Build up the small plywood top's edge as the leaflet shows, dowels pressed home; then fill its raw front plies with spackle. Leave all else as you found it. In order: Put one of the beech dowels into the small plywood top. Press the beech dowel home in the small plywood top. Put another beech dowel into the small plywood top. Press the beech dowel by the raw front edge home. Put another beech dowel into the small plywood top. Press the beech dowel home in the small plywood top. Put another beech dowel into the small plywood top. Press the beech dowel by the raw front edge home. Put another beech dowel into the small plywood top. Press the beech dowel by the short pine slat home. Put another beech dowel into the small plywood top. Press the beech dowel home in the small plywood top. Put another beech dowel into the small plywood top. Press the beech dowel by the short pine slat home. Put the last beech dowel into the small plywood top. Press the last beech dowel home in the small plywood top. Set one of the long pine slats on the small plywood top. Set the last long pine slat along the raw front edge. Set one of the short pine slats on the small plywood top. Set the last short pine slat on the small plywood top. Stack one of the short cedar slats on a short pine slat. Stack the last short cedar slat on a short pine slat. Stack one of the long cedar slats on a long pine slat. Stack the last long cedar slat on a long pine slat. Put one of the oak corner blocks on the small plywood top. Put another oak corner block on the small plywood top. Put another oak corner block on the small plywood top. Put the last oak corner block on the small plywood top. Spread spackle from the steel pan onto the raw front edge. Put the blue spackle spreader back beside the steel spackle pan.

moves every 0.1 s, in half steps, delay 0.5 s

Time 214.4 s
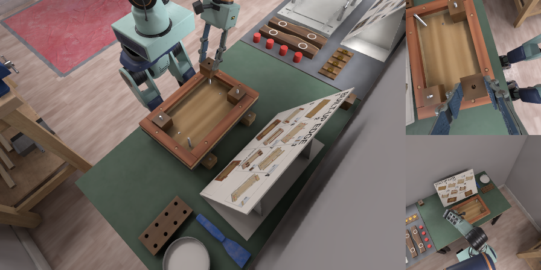C561 R497633399478594475424499565047e454510449

hold
R500516500
R499532498
R499540498
R500540500
R500536500
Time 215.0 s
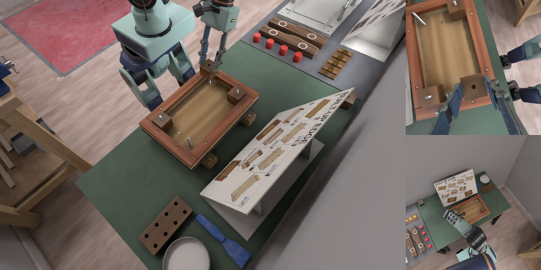C561 R497634399478594475424499565047e455510449

R500530500
R500522500
R499514498
R499506498
hold
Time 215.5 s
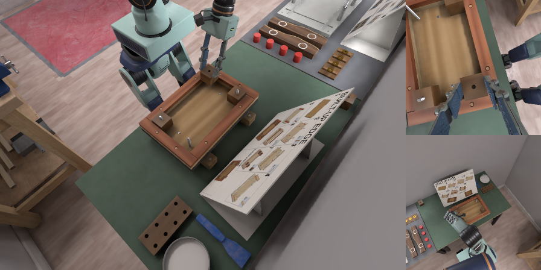C561 R497642399478594475424499565047e463512449

hold
R500500500
hold
hold
hold
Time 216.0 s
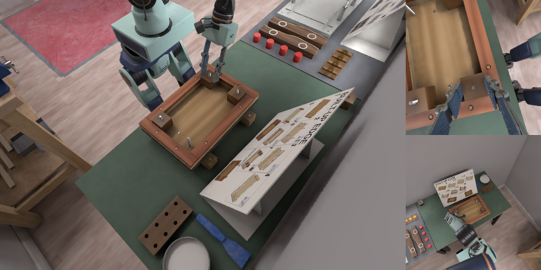C561 R497647399478594475424500565047e467513449

R500500500500500500513
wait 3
R502492499500500500504
R501470497500498500500
R511452498500490500500
R539440495498476501500
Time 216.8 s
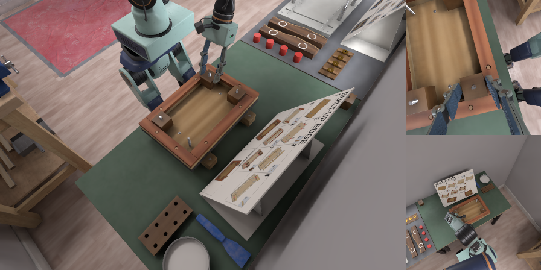C561 R497647399478594475424500565060e467513449

R569446491497466502500
R592468489497464502500
R601492486497464502500
R606506485497462502500
R606510485497462502500
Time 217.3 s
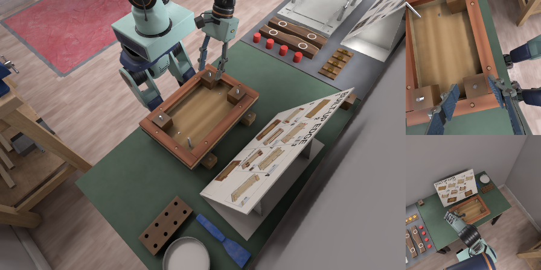C561 R498641399479594474422500562064e462511449

R604514486497462499500
R604516486496462498500
R604516486496462498500
R604516486496462498500
R606516485496460498500
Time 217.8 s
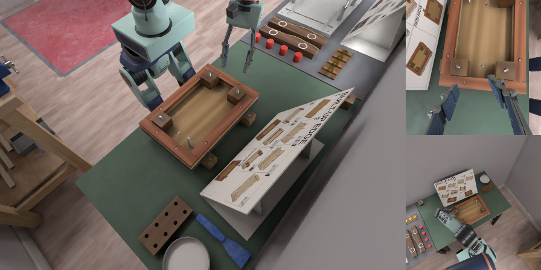C561 R521634396487593466406499533064e470513450

R604514486496460498500
R604514486496462498500
R604516486495462496500
R604516486495462496500
R604514486496462498500
